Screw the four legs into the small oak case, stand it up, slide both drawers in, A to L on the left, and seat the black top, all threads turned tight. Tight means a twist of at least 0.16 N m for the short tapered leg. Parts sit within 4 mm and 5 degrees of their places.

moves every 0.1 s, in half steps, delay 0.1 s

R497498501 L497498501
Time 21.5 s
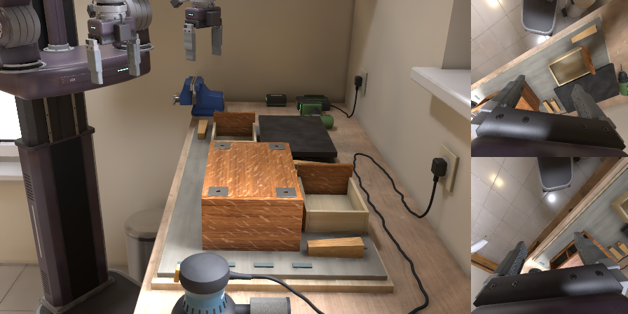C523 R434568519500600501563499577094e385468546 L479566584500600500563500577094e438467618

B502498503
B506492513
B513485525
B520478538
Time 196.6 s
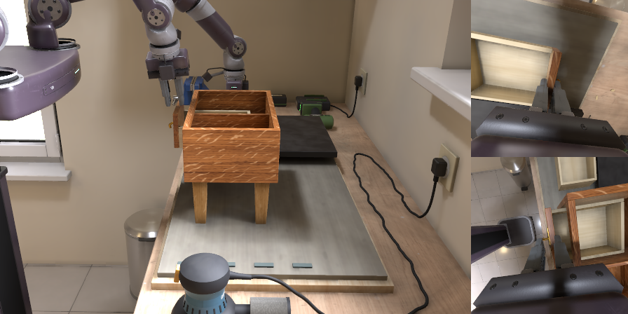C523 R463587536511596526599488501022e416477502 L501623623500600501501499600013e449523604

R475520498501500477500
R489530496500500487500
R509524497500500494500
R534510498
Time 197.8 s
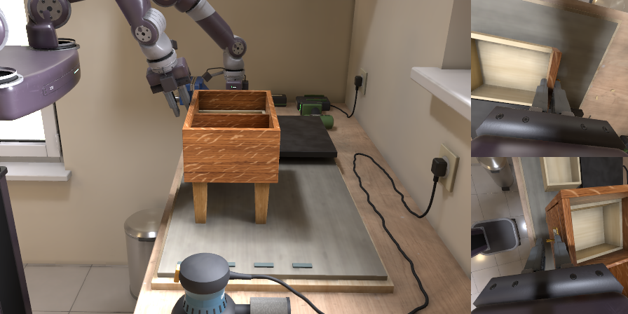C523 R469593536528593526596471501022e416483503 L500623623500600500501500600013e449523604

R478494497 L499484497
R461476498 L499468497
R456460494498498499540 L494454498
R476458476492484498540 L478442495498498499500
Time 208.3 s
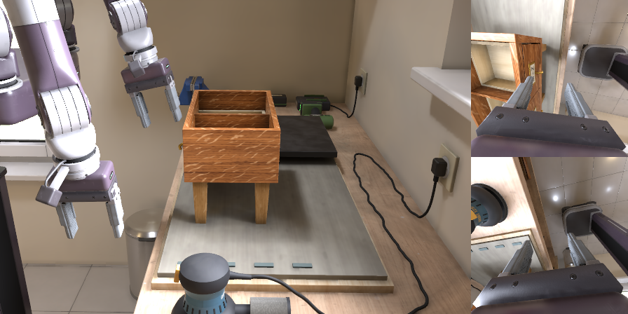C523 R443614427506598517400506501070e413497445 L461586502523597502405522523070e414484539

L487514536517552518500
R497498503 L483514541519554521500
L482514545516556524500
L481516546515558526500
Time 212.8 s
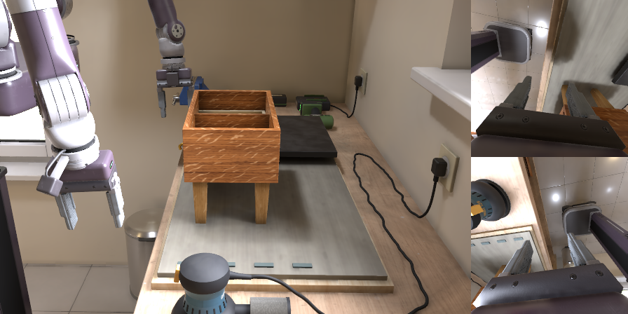C523 R443605428506598517400506501070e412488446 L460604575506598483600493499070e428483583

R499452502e500454500 L497452501e500454500
R499456502e501456498 L497456501e502458501
R497464501e503462497 L497464501e506464500
R497480501e504478495 L497480501e506480500
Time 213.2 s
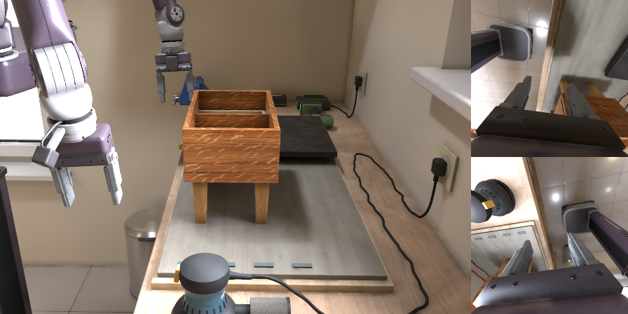C523 R443595428506598517400506501070e413479445 L460594575506598483600493499070e428474583

hold
hold
hold
hold
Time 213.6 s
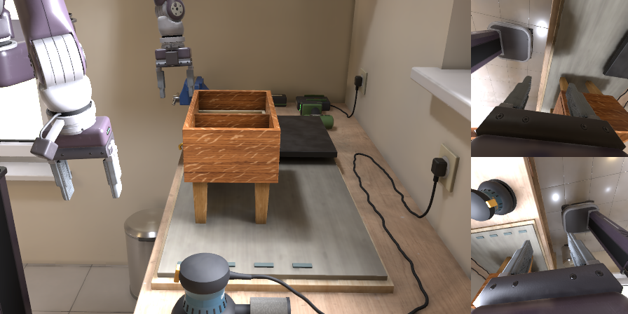C523 R443594427506598517400506501070e413478445 L460592575506598483600493499070e429473583

hold
B503503500
B511510500
B522519499
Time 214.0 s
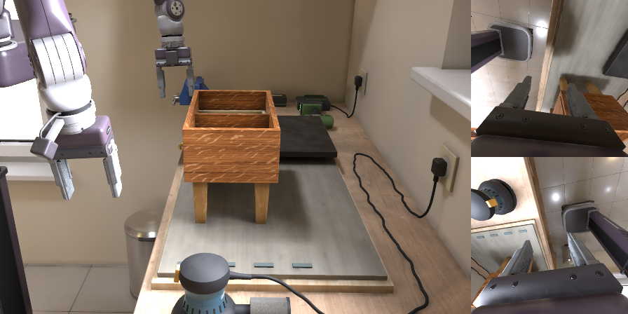C523 R444594428506598518400506501070e415478447 L461592576507598483600493499070e430473585

B532527499
B539534499
L510504507 B544539499
B547541499
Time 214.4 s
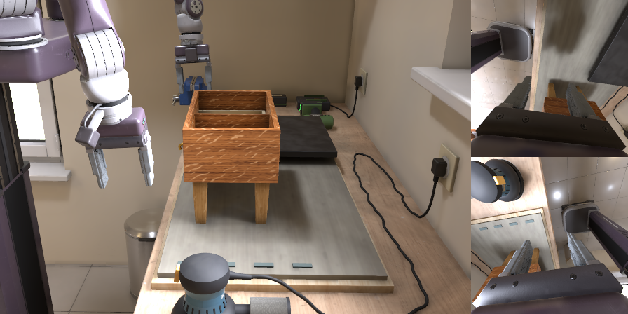C523 R457594441506598517400506501070e426478456 L475592588507598483600493499070e442473594

B547540499
B544538499
B539534499
B532528499
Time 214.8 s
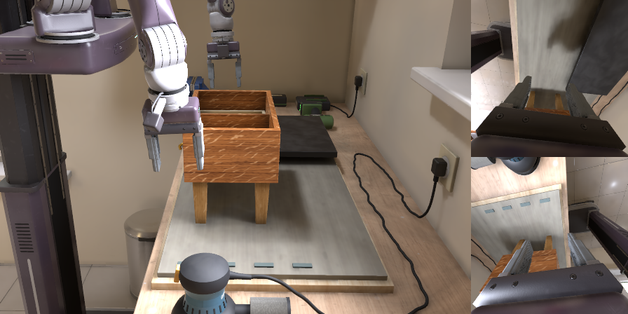C523 R477594457506598517400506501070e445478473 L496592605506598483600494499070e462473610

B524521499
R493498496501500498500 B514512500
hold
hold
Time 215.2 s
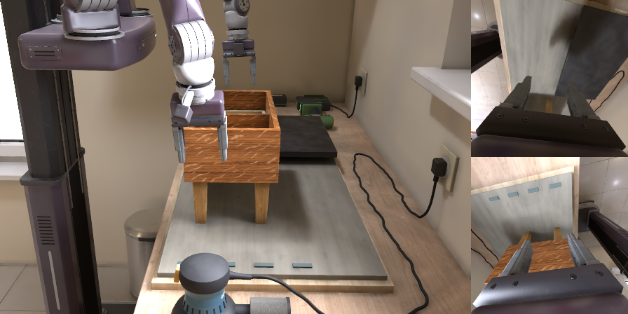C523 R486594465506598517400506501070e455478482 L505593613506598482600494499070e472473620

hold
hold
hold
hold
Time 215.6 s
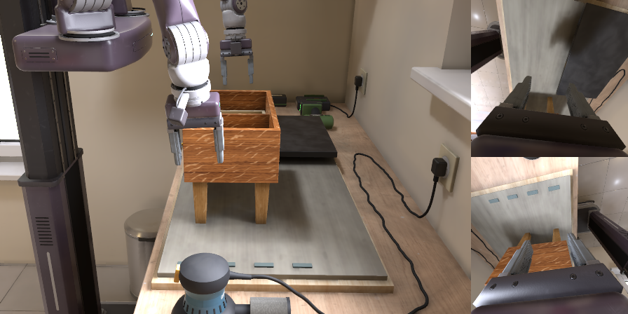C523 R485594464507598517400507501070e456478482 L504592611506598483600493498070e473473619

hold
hold
hold
hold
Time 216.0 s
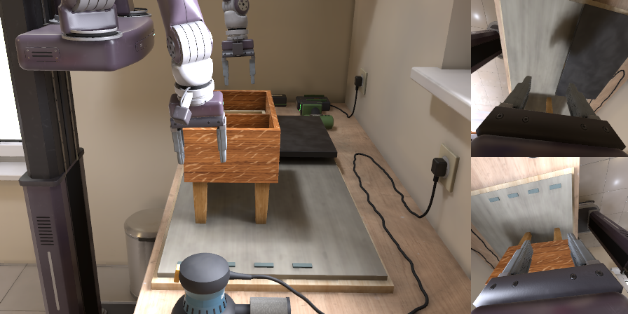C523 R486594464506598517400506501070e456478482 L505592612506598483600493499070e473473620

R526504504 L515518511
R556510507 L536540524
R585514510 L555556538
R602518509 L564562550
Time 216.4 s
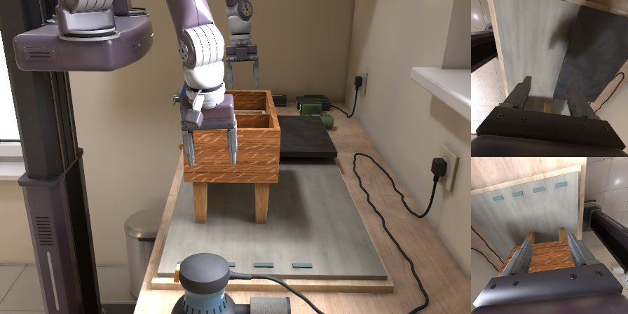C523 R493596465506598517400506501070e459480482 L509598615506598483600494498070e476477621

R608520511500500500500 L567562561
R606518510 L564556569
R606518510 L562546576
R606518510 L560538584
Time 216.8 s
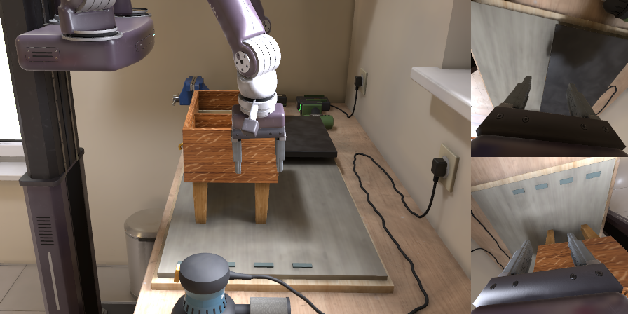C523 R516601467505598518400505501070e472490483 L524611628505598483600494498070e486493629

R605518514 L558530590
R605520520 L557524593
R599522538e558566522 L556522595e506538527
R588522555 L552524588501500498500
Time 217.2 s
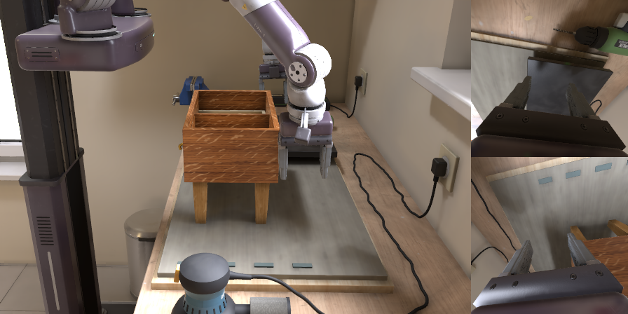C523 R541606472505598518400505501070e487508487 L538618649506598483600494498070e492510642

R566522577e546536542 L536534560499500497500
R543520595 L516540528
R517518606 L506524508e498546499
R497514608 L499506502
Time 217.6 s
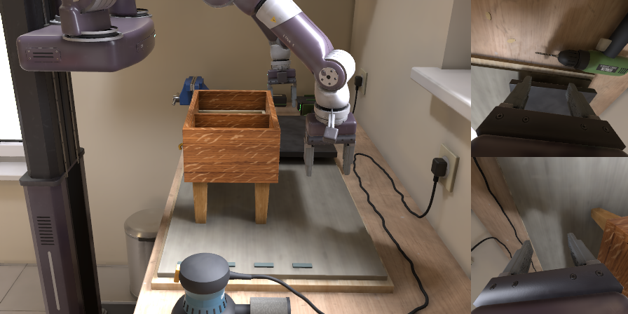C523 R552611488505598517400505501070e494512494 L544625657506598482600494498070e492521646

R487512609
R483512608
R482512610
R482512610
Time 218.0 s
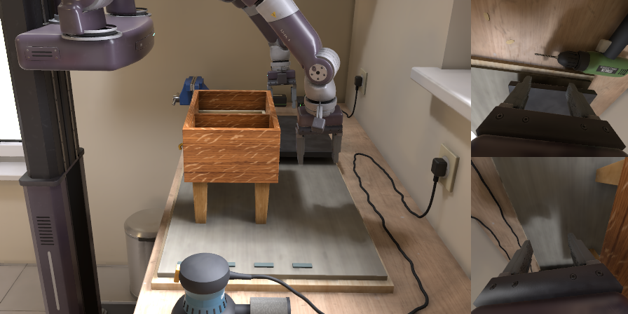C523 R549614511506598517400506501070e496508507 L544625657507598483600493498070e492523646

R482512610
R481512607501500498500
R481512607
R481512607
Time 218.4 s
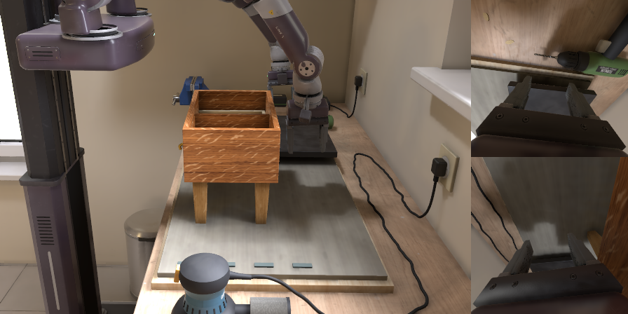C523 R546617535507598516400506501070e496507521 L544625657507598483600493498070e492523646

R483512606
R485514600503500499500
R490526572
R496534539
